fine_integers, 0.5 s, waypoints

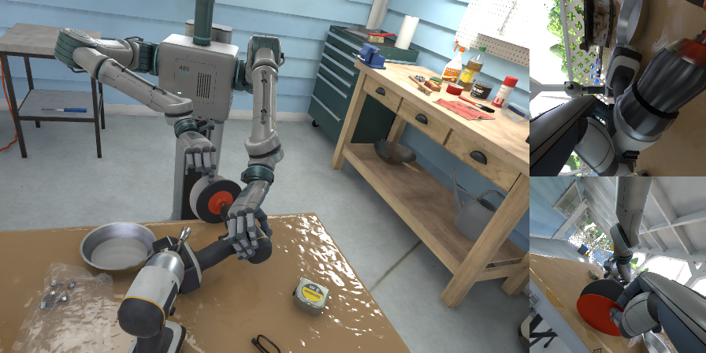R 587 131 898, 46 30 -84, 70 45 55, 0, tips 17 46 119, 17 56 121, 6 36 83, -8 29 69, -16 30 60. L 792 262 888, 50 47 -72, -71 70 -3, 57, tips 15 -11 123, 21 -84 123, 5 -82 123, -12 -80 120, -28 -78 107. Camera 1346 206 1407, -85 7 -53, -3 98 18
58657,13110,89778,13287,24323,7290,0,1739,4646,11853,1696,5622,12063,636,3621,8272,-803,2873,6920,-1619,3006,5981,79244,26152,88803,-9459,22143,3340,5734,1489,-1072,12283,2109,-8396,12314,474,-8215,12324,-1164,-7955,11985,-2769,-7799,10667

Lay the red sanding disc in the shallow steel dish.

57738,12568,91576,13288,24321,7288,30,1733,5969,11264,1871,4472,11707,704,3487,7787,-797,2829,6368,-1629,3114,5736,79253,26061,89176,-9352,22077,3190,4214,1362,-4577,11280,2156,-6332,12214,335,-6326,11778,-1081,-7466,11918,-2769,-7841,10669
